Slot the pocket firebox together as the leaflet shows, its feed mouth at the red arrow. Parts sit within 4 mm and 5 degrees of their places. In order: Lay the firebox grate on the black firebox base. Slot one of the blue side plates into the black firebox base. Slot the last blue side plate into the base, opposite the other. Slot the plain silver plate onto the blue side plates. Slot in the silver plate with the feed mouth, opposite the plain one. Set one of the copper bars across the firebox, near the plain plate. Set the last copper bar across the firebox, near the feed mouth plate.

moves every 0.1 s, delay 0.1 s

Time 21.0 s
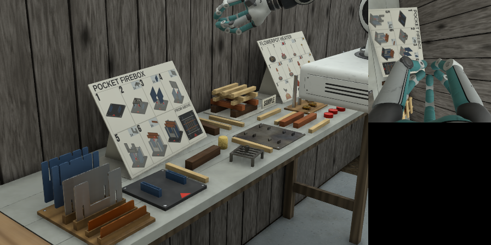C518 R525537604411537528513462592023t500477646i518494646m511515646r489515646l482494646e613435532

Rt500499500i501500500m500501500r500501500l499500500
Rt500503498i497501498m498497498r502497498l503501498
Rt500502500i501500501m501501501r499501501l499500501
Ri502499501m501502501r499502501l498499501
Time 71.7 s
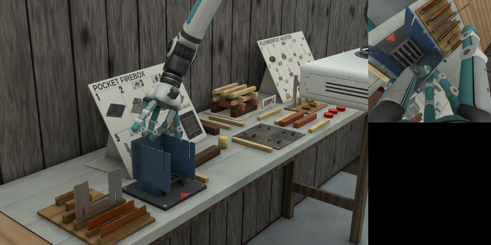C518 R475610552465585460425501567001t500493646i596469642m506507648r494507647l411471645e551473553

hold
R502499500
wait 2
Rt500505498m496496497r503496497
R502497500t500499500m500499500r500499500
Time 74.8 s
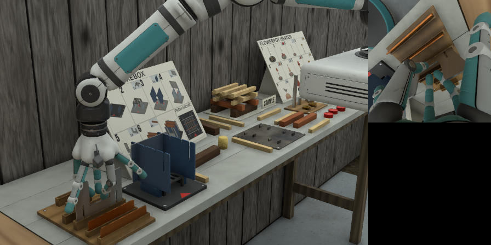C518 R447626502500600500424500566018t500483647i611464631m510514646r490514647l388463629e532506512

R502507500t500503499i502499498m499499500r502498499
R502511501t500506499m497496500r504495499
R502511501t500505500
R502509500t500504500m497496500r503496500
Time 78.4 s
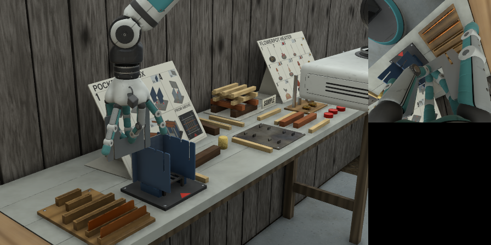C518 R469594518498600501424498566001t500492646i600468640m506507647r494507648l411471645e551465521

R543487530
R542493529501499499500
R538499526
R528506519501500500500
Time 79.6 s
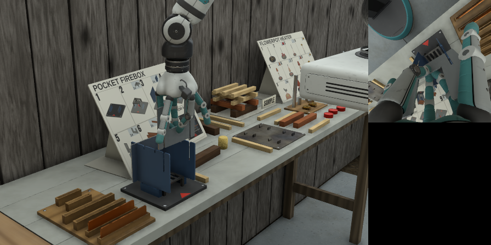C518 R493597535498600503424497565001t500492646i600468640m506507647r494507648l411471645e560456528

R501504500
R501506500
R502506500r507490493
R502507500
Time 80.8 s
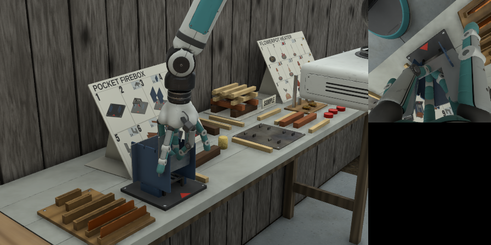C518 R493618535495600506424492565001t500492646i600468640m506507647r494507648l411471645e549467528

R502517500502500503500
R502511500
R502506500
R501502500
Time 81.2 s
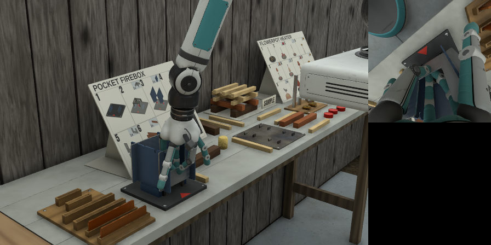C518 R493627535491599509425487565001t500492646i600468640m506507647r494507648l411471645e545473527

hold
hold
hold
Rt500506497m495494496r506493495
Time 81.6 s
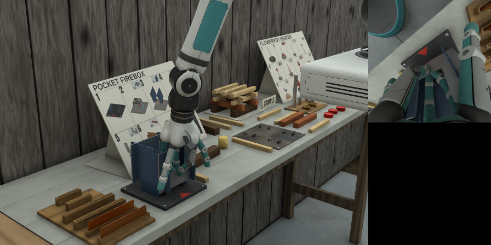C518 R493627535491599509425487565001t500493646i600468640m506507647r494507648l411471645e545473527

R501497500t500502499m498498499r502497499
Rt500499500m500501500r500501500
R501497500
R502492500t500500499m500501499r500501499
R502483500t500500499m500501499r499501499
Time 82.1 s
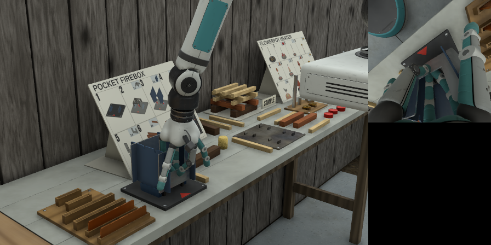C518 R493626535491599509425487565005t500491647i600468640m507508648r493508648l411471645e545472527

R502469500t500497499m502502499r498502499
R501459500t500493500i504499497m503505499r496505499l492498496
R499456498t500493501i506498496m503505500r497506500l487496492
R495460494i510497491m502504500r498504500l487496492
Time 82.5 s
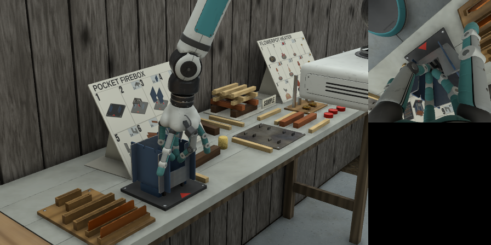C518 R493615535491599509425487565010t500488646i600468640m509510647r491510647l410470644e551465526

R485466483498500500500i508497493l488496492
R475474472495500500500t500499500i508497493m500501500l491497494
R468483465494500501500l493498494
R466492463494500501500i503499497l494498495
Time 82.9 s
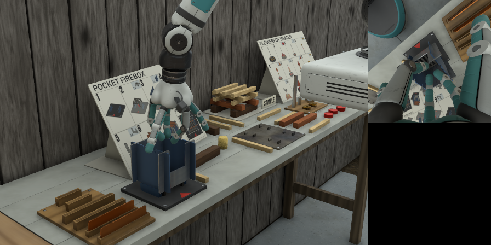C518 R487600528491599506425489565018t500483647i609464632m510514647r490513647l394466635e557458523

R466501463494500501500l495498496
R466508464494500502500i501500499
R468516465494499502500
R470523467494499502500
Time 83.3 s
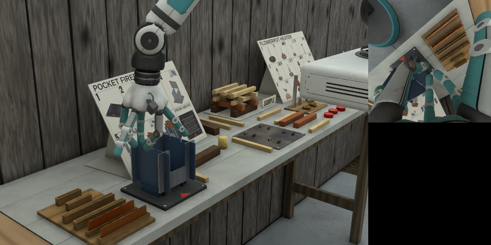C518 R469601509489599496425494566018t500483647i612463629m510514647r489514647l387463629e548469517

R474532472494500502500
R479538476494500502500
R486542484494500502500
R492542491495500502500
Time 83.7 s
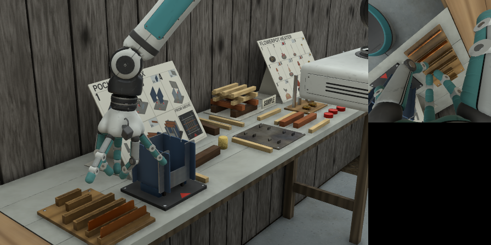C518 R457616497488599488424499566018t500483647i613463629m510514647r489514647l387463629e538485513

R497532496
R500520499
R501508501
R502502501
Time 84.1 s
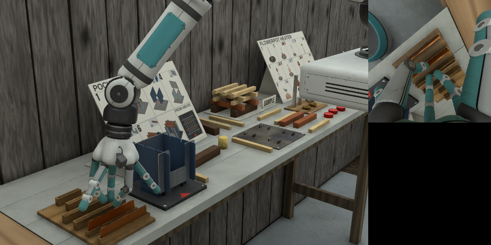C518 R456629495487598485425500566018t500483647i613463629m510514647r489514647l387463629e535494513

hold
hold
R501503500
R501507500t500502500m499499500r502498500
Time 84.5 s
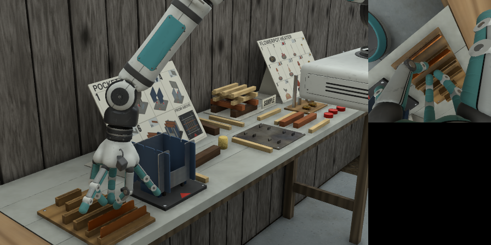C518 R455629495486598485425500566018t500483647i613463629m510514647r489514647l387463629e535494513

R501511501t500505500m497496500r504496500
R501512501t500505500r504496500
R502510500499500500500t500505500m497496500r504495500
R501506500t500505500m497495500r504495500
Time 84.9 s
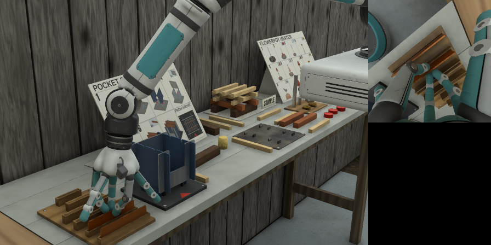C518 R455635495487598484425500566009t500488647i613463629m508511647r493510647l387463629e534498513

R502503500t500505500m497495500r504494501
R502500500t500505500m496495500r505494501
Rt500501499m494494501r503496499
Rt500505496i499500501m495496496r505495495
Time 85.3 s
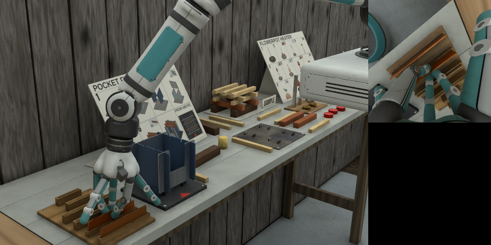C518 R455635495486598484425500566003t500491648i613463629m508508649r495506651l387463629e533499513

Rt500509494i495502505m493494493r506492493l503501503
Rt500511494i494502505m493493491r508491492l507502506
Ri494502505l507503506
R502497500t500509495i494502505r507491493l507502505
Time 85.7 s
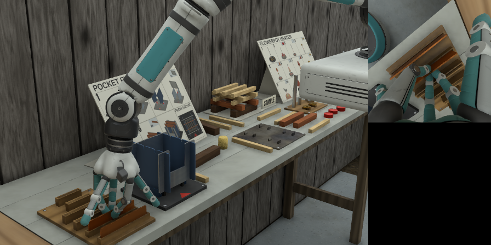C518 R455636495486598484425500566001t500492647i608465633m507507648r495506649l392464633e533499513

R501495500i494502505l506502505
R501490500i494502505l506502504
R501485500t500506496i494502504m494495495r505493495l506502504
R501476500l505502503
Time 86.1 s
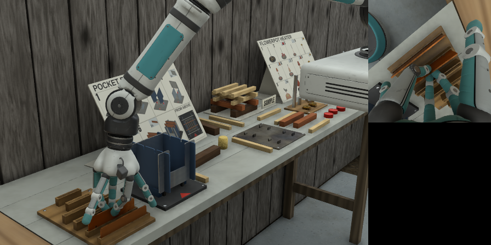C518 R455632495486598484425500566001t500492646i601467639m507507648r495507648l401468640e534496513

R502468500t500506497r506492495l506502504
R502462500i496501502l506502503
R502462500t500507496i495501503m494494495r507491494
R501467500t500508495m493493495l503501501
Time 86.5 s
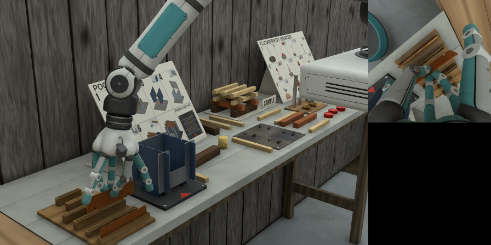C518 R455620495486598484425500566002t500492647i597469641m507507647r495506649l406470643e537488514

R501475501t500509495i496501502r508490493l504501502
R501485501i498501501
hold
Ri498501501
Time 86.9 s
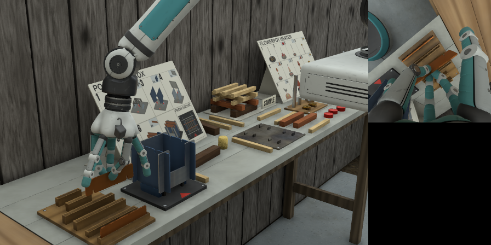C518 R455611495486598484425500566001t500492647i592470644m507507647r495506649l411471645e540481514

hold
R502497500
R503493502
R505488507
R509481517
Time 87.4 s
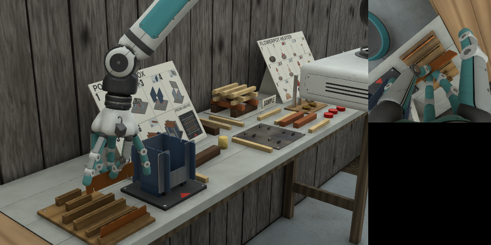C518 R456610496486598484425500566001t500492647i591470645m507507647r495506649l411471645e541481514

R514477527501500500500
R518475536
R521476542501500501500
R523478545
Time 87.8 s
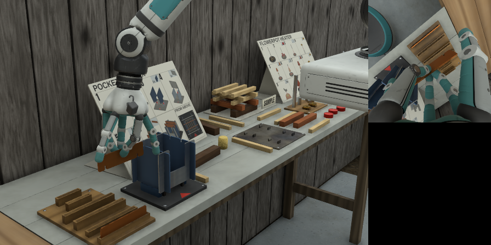C518 R463599512485598485425499566001t500492647i591470645m507507647r495506649l411471645e548468522

R524481546
R524486548501499500500
R524490548
R523495546501500500500
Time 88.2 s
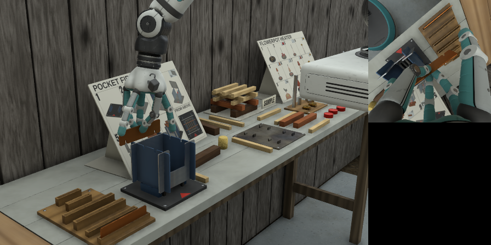C518 R472593530485598485424498565001t500492647i591470645m507507647r495506649l411471645e554462529

R521501541
R516508530501500500500
R510511518
R505513508
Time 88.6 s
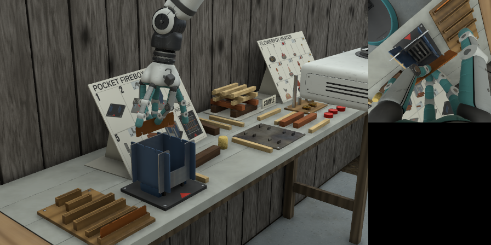C518 R480595545485598486424497565001t500492647i591470645m507507647r495506649l411471645e558459537

R503512502
R501506500
hold
R502499500
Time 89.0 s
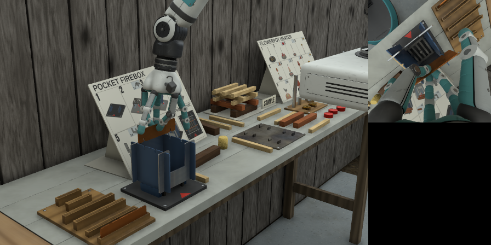C518 R480600547485598486424497565001t500492647i591470645m507507647r495506649l411471645e556462539

hold
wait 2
R501501500
R501504500i499500500r509491493
R501506500
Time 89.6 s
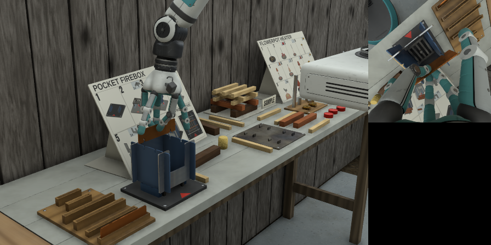C518 R480601547485598487424497565001t500492647i591471645m507507647r495506649l411471645e555463539

R502506500
R502507500
R502508500
R501507500
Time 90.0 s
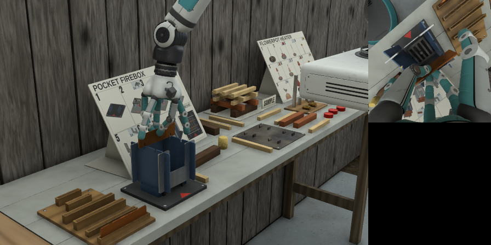C518 R480604547485598487424497565001t500492646i590471645m507507647r495507649l411471645e554464539

R501506500
R502504500
R502503500
hold
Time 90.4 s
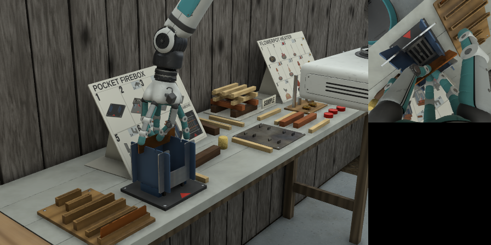C518 R480607547485598487424497565001t500492646i590471645m507507647r495507649l411471645e552466540

hold
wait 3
Rt500504498m496496498r504496497
R502498500t500501500m500499500r500499500
R502497500t500499500m500501500r500501499
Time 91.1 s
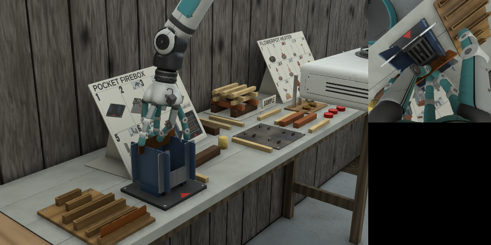C518 R480608547485598487424497565002t500492647i590471645m507507648r495507649l411471645e552466540

R501497500m500501499r500501499
R501492500t500499499m500501499r500501499
R501486499t500499499m501501499r500501499
R500480492t500495499i502500499m502503499r498504499l498500499
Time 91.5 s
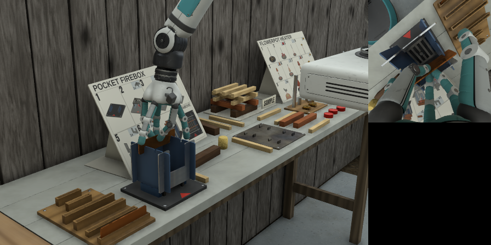C518 R480606547485598487424497565005t500490647i590471645m508509647r493508648l411471645e553465539

R497478482t500493500i512496493m503506500r496506499l488496493
R493481468i516495491m502505500l484495490
R489487456i515495490m501503500l485495490
R487494450i512496491r499501500l488496491
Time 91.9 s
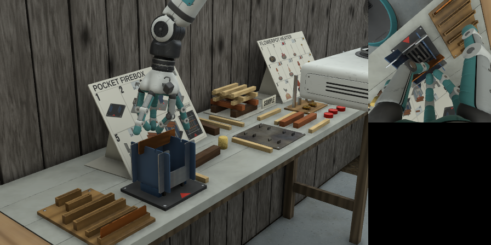C518 R477597536485598487424497565017t500484646i603467638m510513647r490513647l399467639e555461532

R487501449499500499500i505499496l492497494
R488508451i507498493l494498495
R488514452i504499496l496499497
R489520454i504499496
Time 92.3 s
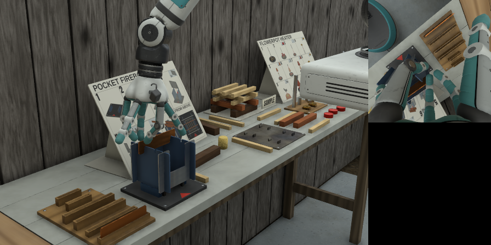C518 R472599517486598486424498565018t500483647i610465632m510514647r490514647l389464631e552464524

R490525456499500500500i502499498
R491531460
R492536465
R494539473498500501500i504499496
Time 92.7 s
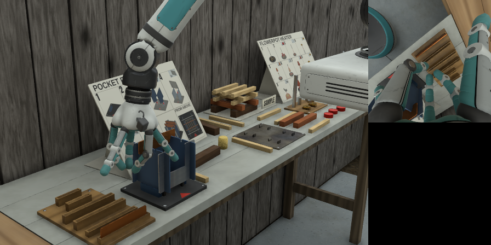C518 R466612495487598486424499565018t500483647i609464632m510514647r490514647l387463629e543478512

R496539481
R499530490
R500519496
R501508499
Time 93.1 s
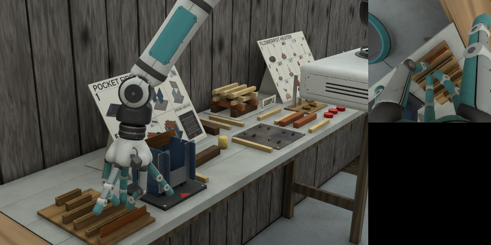C518 R463627488486598484424500565018t500483647i610465632m510514647r490514647l387463629e538488509

R502502501500501500500
R501498501
hold
hold
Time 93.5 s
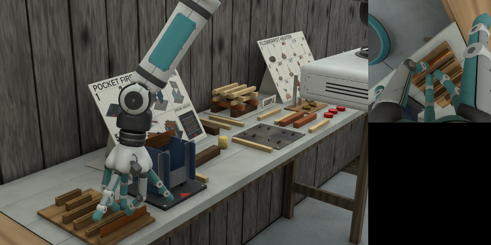C518 R464629488486598485425500566018t500483647i610465632m510514647r490514647l387463629e537489509

hold
R501502500
R501506500500499500500t500502500i503499497m499499500r502498499
R502511500t500505500m497496500r504495499
R502512500
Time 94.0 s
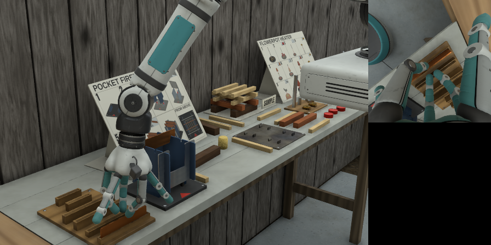C518 R463632488487598484424500565015t500485647i610465632m510513647r491512647l387463629e536491509

R502510500t500505500m497496500r503496500
R501507500t500505500m497496500r503496500
Rt500505500m496496500r503496500
Rt500505500m496495499r504495501
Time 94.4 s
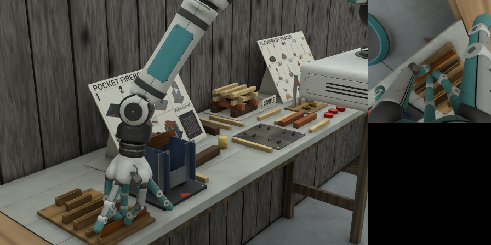C518 R463635488487598484424500565005t500490647i610465632m507509647r493508647l387463629e535494509

Rt500500499m495494502r502499500
Rt500503498m496496498r503497497
Rt500507495i500500499m495494493r505494494l502501502
Rt500511494i497501503m493492490r507492493l506502505
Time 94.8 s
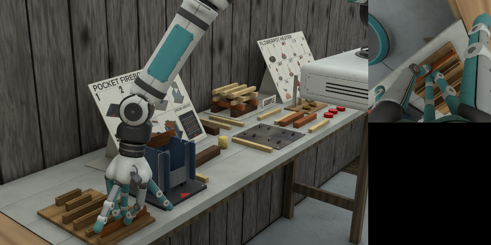C518 R463636488487598484424500565002t500491647i610465632m506507649r494507647l387464630e535494509

Ri494502505l507502506
R502497500i494501504l506502505
R502495500i495501504l506502505
R501491500i495502504r506492494l506502505
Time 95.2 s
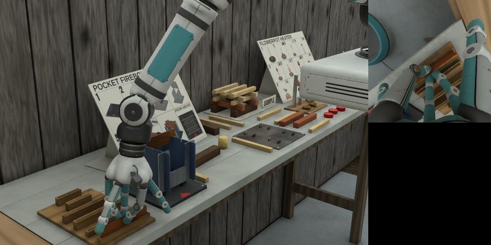C518 R464635488487598484424500565001t500493646i603467638m506507647r494507647l394466635e535494509

R501485500i494502504l506502504
R501476500i498501502
R502468501
R502463501i499500500r507492494l505501503
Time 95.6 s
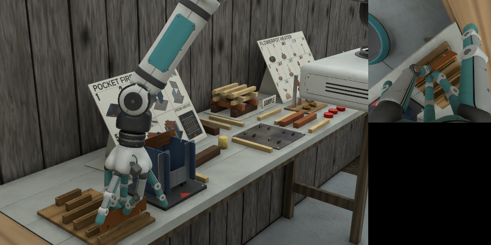C518 R463626488486598484424500565001t500493646i599468641m506507647r494507647l401468640e538487509

R502462500i499500500l506502503
R501467500i498501501
R501474500i496501502l504501502
R501485500l504501502
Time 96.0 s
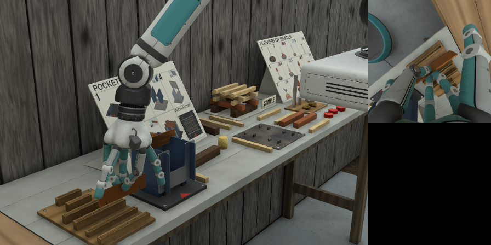C518 R463612488486598484424500565001t500493646i596469642m506507647r494507647l407470643e543477510

Ri496501502
Ri496501502l503501501
hold
R502498501
R504495504i498501501
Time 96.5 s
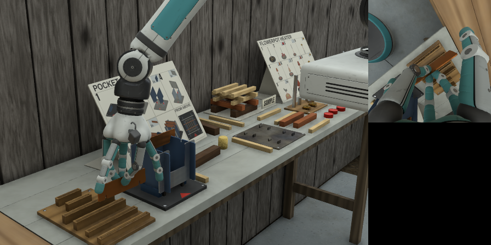C518 R463611488487598484424500565001t500493646i592470644m506507647r494507647l411471645e543477510

R506491510
R510484519
R514479529
R518476537
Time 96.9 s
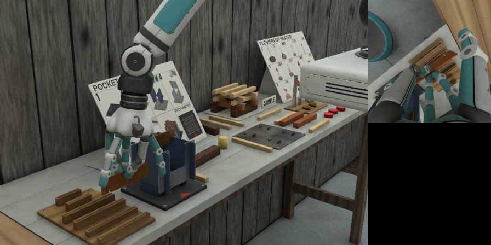C518 R466608493487598484424500565001t500493646i590471645m506507647r494507647l411471645e546473513

R521476542
R522478545501500499500
R522481546
R522484546501500499500
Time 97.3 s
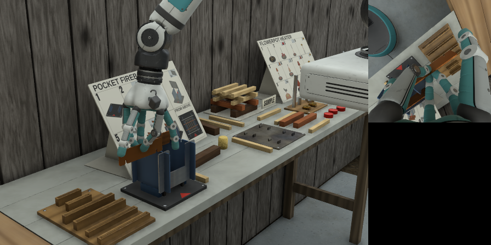C518 R474598511487598485424500565001t500493646i590471645m506507647r494507647l411471645e553462522

R523488547
R522494546501500499500
R520499541
R515506529
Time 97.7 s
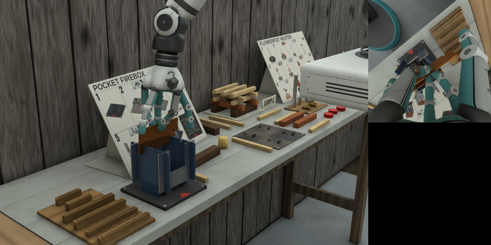C518 R484593533488598485424500565001t500493646i590471645m506507647r494507647l411471645e561456533

R510512517
R505513507t500508496i499500500m492492494r507491494
R502511502
R501506500
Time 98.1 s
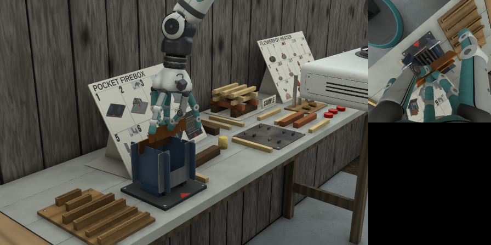C518 R488598540488598485424500565001t500493646i590471645m506507647r494507647l411471645e559458535

hold
hold
R502501501500499500500
R502505501
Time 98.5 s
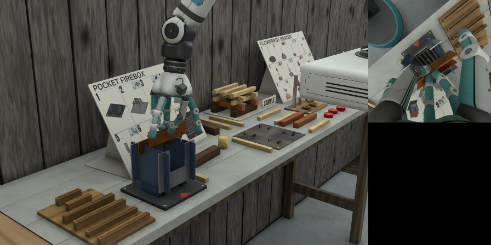C518 R488600540488598486424500565001t500493647i589471645m506507647r494507647l411471645e558459536

R501506500
R501506500
R502507500
R502508500
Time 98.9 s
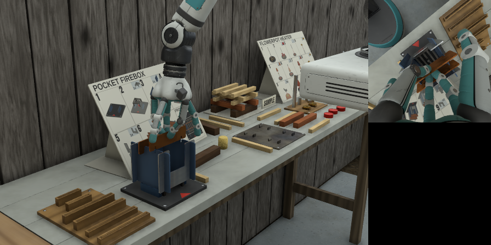C518 R487603540489598486424501565001t500492647i589471645m506507647r494507647l411471645e556460536

R501507500
R501506500
R502505500
R502503500
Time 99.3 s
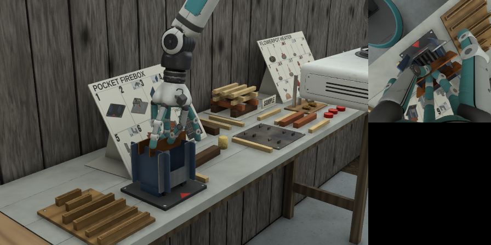C518 R487607540489598486424501565001t500492647i589471645m506507647r494507647l411471645e554463537

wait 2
Rt500504498m497496497r504496497
R501498500t500500499m500499500r500499500
Rt500499500m500501500r500501500
R502497500m500501500r499501500
R502493500t500500499m500501499
